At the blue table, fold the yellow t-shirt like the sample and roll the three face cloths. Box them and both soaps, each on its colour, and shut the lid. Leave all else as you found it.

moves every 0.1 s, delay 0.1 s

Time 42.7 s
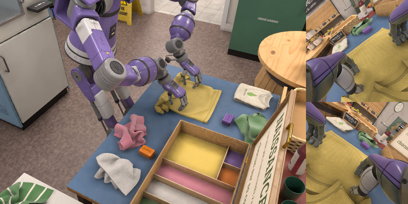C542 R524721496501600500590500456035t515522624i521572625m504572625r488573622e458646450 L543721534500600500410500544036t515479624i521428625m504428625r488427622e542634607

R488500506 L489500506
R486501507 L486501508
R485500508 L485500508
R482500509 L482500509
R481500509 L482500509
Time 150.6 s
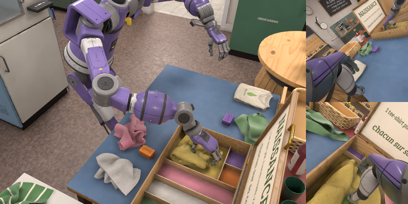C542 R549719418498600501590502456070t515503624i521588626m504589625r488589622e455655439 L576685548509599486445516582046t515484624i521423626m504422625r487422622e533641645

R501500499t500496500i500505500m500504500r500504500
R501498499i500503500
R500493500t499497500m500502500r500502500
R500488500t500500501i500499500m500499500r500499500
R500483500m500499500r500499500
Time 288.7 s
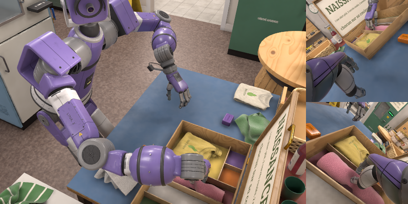C542 R536715386506599491542506591002t524543623i521563626m504556624r487554622e455669381 L522706483496600496428500570056t515489625i521418625m504417626r488417622e504655578

Rt496528485i499476490m500492496r500501500
Rt493508496i499487496m500499499r500504500
R500501500501500499500t490492501i499496499m500503501r500507500
R499500500t489492501i498496499r500505500
R499499499501500499500t489489501i499499499m500506501r500506500
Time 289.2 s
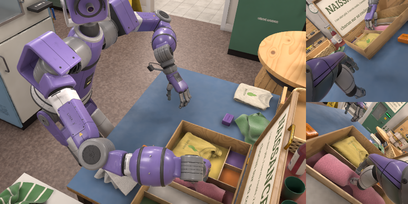C542 R536716388507600494543503590007t524539623i521563626m504558625r487558622e455670381 L522706483496600496428500570056t515489625i521418625m504417626r488417622e504655578

Rt492494500i499498499m500504500r500503500
R500498500501500500500t494492500i500503499m500508500r500505500
R500497500501500499500t497496499i500502499m500506500r500502500
R500495500t499494500i500506500m501510501r500505500
R499494500500500499500t503499500i500504500m501508500r500503500
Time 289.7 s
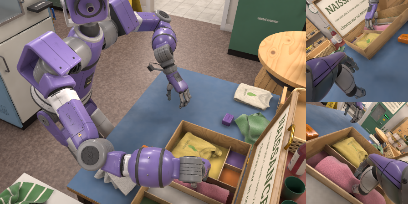C542 R536715387508600495543501590024t511526624i521564625m504565625r487565622e454670381 L522706483496600496428500570056t515489625i521418625m504417626r488417622e504655578

R499490500499500498500t504498500i500505500m500504500r500505500
R499489500t503499500i500504500r500504500
R498487501499500498500t502497500i500505500m499501500r500505500
R497484502499500497500t501497500m500502500r500504500
R494480504498500495500t500496500i500504500m500503500r500504500
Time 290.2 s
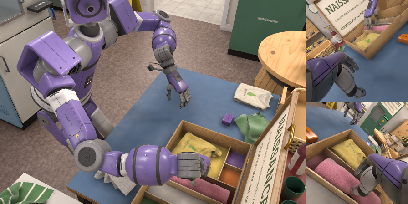C542 R536710387511599494543501590034t515522624i521571625m504572625r487572622e452670379 L522706483496600496428500570056t515489625i521418625m504417626r488417622e504655578

R492475506497501494500
R489470509497501494500t500496500i500504500m500504500r500504500
R488470510498501495500
R492480507499500497500
R497493503
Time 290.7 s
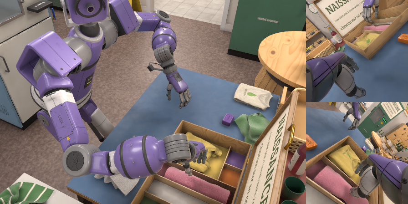C542 R531696391521597489544500590045t515517624i521577625m504577625r487577622e444670374 L522706483496600496428500570056t515489625i521418625m504417626r488417622e504655578

R500500500500500500500t500499500
hold
hold
R494500507500500499500t500499500i500501500m500501500r500501500
R486500514499501499500t500498500i500502500m500502500r500502500
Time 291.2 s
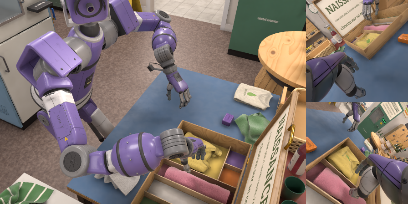C542 R531695391522597489544500590047t515516624i521577625m504578625r487578622e443670374 L522706483496600496428500570056t515489625i521418625m504417626r488417622e504655578

R478501521498502498500r500502500
R472501527498502497500t500497500i500503500m500502500r500503500
R469501529499502496500m500502500
R468501529499503497500t500498500i500502500m500502500r500502500
R468502528499503497500t500498500i500502500m500502500r500502500
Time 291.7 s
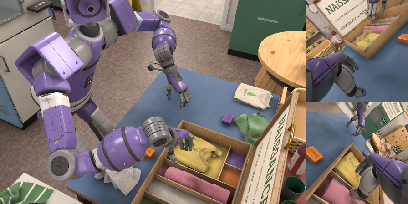C542 R519695402526595486547501588053t515513624i521581625m504581625r487581622e432674372 L522706483496600496428500570056t515489625i521418625m504417626r488417622e504655578

R467502529498503497500t500498500m500502500r500502500
R465505529498502497500
R466508527499502497500i500501500
R467514525499502497500
R469519523498503497500
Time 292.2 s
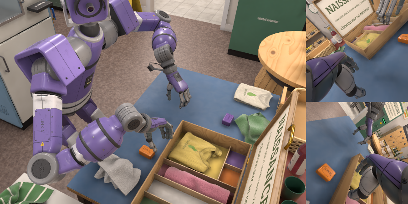C542 R502697416531593481552500586057t515511624i521583625m504583625r487583622e416677372 L522706483496600496428500570056t515489625i521418625m504417626r488417622e504655578

R474525519
R481529514
R488529508
R493525504
R497515502
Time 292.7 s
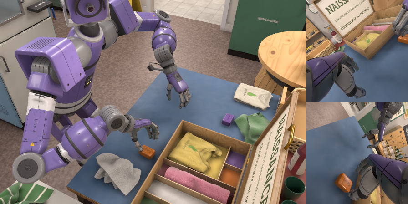C542 R490709424533592479554500584057t515511624i521583625m504583625r487583622e403681376 L522706483496600496428500570056t515489625i521418625m504417626r488417622e504655578

hold
R500501500
hold
R500501499i500499500m500499500
R501508499
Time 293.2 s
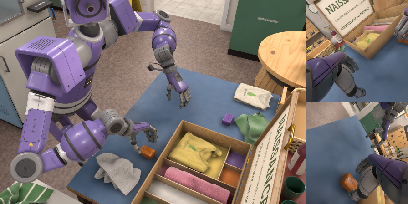C542 R489713425533592479554500584057t515511624i521583625m504583625r487583622e401681377 L522706483496600496428500570056t515489625i521418625m504417626r488417622e504655578

R502516498t500501500m500500501r500499500
R502518498i500499500m500499500
R501514499
R500508500r500499500
hold
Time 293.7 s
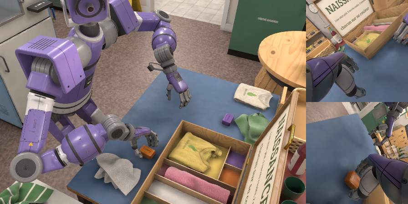C542 R490719424533592479554500584056t515511624i521582625m504582625r487583622e399682378 L522706483496600496428500570056t515489625i521418625m504417626r488417622e504655578

hold
Rt500503500i500498500m500498500r500498500
Rt501508500i500496500
Rt500502500i500498500
Rt500509499i500495500m500497499r500499500
Rt499500500i500498500m500497500r500497500
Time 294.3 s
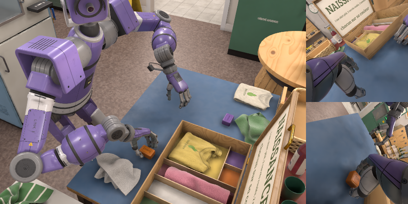C542 R490720424533592479554500584048t515516624i521579625m504580625r487580622e399683378 L522706483496600496428500570056t515489625i521418625m504417626r488417622e504655578

Rt500503500m500499500
Rt501509499i500495500m500497500r500495500
Rt500499500i500500501m500500501
Rt501510498i500494499m500496499r500495500
Rt501511498i500493499m500496499r500495500
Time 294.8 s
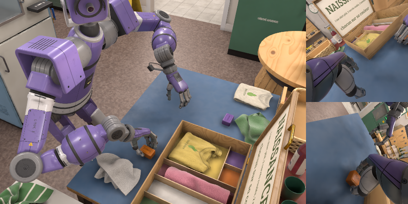C542 R490720424533592479554500584039t515522624i521575626m504577625r487575622e399683378 L522706483496600496428500570056t515489625i521418625m504417626r488417622e504655578

Rt501514497i500491498m500495499
Rt502523494i500485497m500493499r500496499
Rt502530489i500481495m500491498r501494499
Rt503537484i499477493m500489497r501493498
Ri499477493
Rt503537484i499475492m501487496
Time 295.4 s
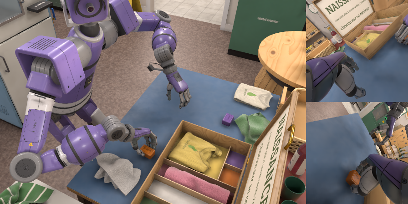C542 R490720424533592479554500584032t516526623i521573625m504573625r488571622e399683378 L522706483496600496428500570056t515489625i521418625m504417626r488417622e504655578

Rt503535486i500476493m501488497r500496499
Rt502531488i500479495m501489497r500498500
Rt501527491i500482496m500491498r500499500
R501500499t500520494i499486497m500493498r500500501
R501493499t500517495i499488497m500494498
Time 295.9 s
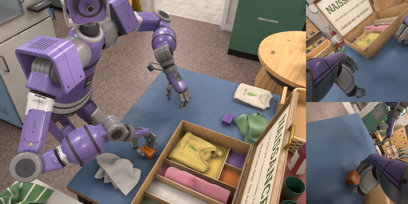C542 R490720424533592479554500584032t516526624i521573625m504573625r488569621e399683378 L522706483496600496428500570056t515489625i521418625m504417626r488417622e504655578

R501484499t500514496i500490498r500501501
R501473500i500489498r500499500
R503466499t500518495i500487497m500493498
R508461497500499500500t501524492i499484496m500492497r500498500
R513461495t502527491i499482495m500491497
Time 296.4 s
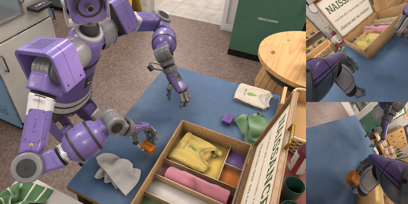C542 R491710424533592479554500584033t515525624i521573625m504573625r488569621e403681375 L522706483496600496428500570056t515489625i521418625m504417626r488417622e504655578

R518466494500498500500t502528490r500497500
R523474492t502529490i500481495m501490497
R527484490500498500500
R531490489t502528490r500497499
R534494487500498500500t502526492i499483496m500491498
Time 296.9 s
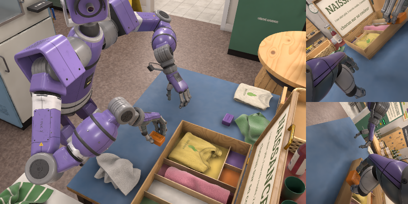C542 R502694420533592480551501586032t515525624i521572625m504573625r487569622e420678373 L522706483496600496428500570056t515489625i521418625m504417626r488417622e504655578

R537495486t501524493i499484497m500492498
R538496486500498500500t501523493i500485497r500498500
R540497485t500520494i500487497m500493498r501499500
R540498484500499499500t500517495i500489497m500494498
R539499485500499499500t500515496i500490498m500495498
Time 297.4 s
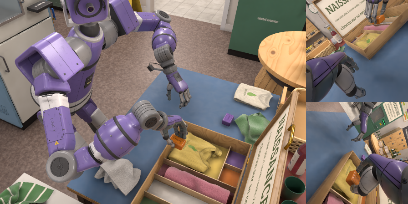C542 R522692413533592481549501587033t516525624i521572626m504573625r487569622e436676375 L522706483496600496428500570056t515489625i521418625m504417626r488417622e504655578

R538500485500498499500r500499500
R538501485t500519495i499488497m500494498
R539503484t501523494i499486497m500492498r500498500
R539505484t501525492i499485496
R539506484499499499500i500484496r500497499
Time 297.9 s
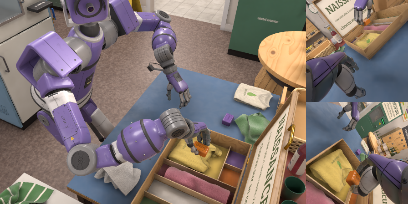C542 R542693405534592482547500588033t515525624i521572625m504573625r487569622e451672380 L522706483496600496428500570056t515489625i521418625m504417626r488417622e504655578

R537508485t501523493i500485497
R534509486
R531512486500499500500t501522494i499486497r500498500
R527516487t501520495i499487497m501493498r500499500
R522521489t501518495i500488497m501494498
